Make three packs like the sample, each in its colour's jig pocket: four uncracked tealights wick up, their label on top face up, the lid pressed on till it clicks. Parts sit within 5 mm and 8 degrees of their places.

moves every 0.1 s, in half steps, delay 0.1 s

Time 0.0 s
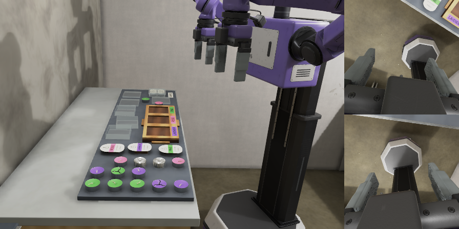C521 R534557552500600500465500594094e529486635 L541547447500600500465500594094e624499442

hold
B500500504
B500500513
B500500527
L502500498 B500500541
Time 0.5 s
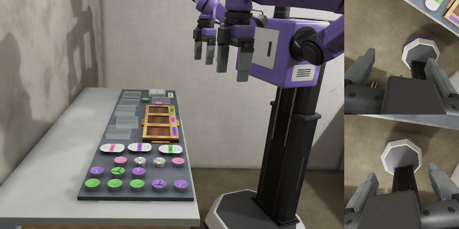C521 R534557551500600500463500593094e528486633 L543547446500600500463500593094e626499442

L504500496 B500500553
R502500496 B500500562
L504500498 B500500570
B500500577
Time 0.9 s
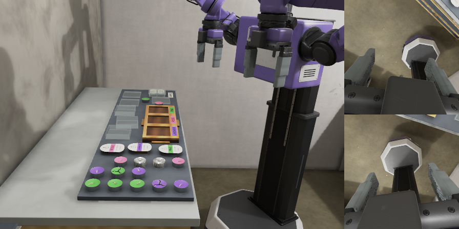C521 R539557535500600500447500585094e518486614 L568547433500600500447500585094e650499445

B500500581
B500500581
L502500500 B500500579
B500500575
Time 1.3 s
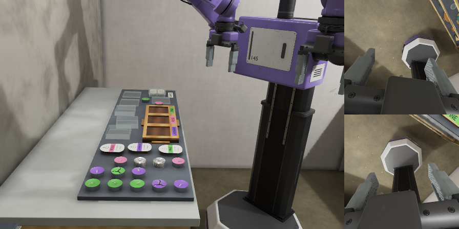C521 R548557519500600500431500573094e512486596 L596547425500600500431500572094e672499452

B500500569
B500500560
L498498502 B500500549
B500500537
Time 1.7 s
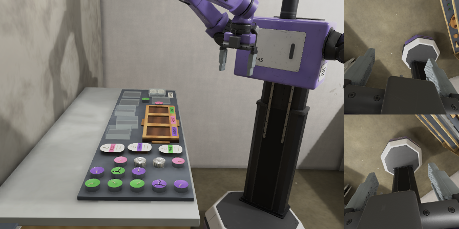C521 R559557506500600500419500558094e509486573 L624547423500600500419500558094e694499464

R498500502 L496498502 B500500524
B501500510
L494500500 B508500502
R496500502 B522500501
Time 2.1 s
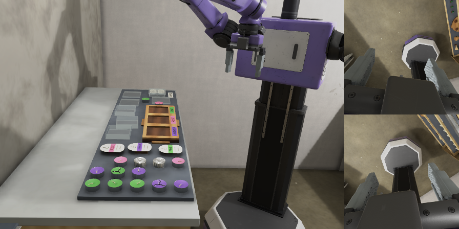C521 R563557502500600500415500553094e509486565 L633547424500600500415500553094e702499470

B538500503
B551500505
B558500506
B561500507
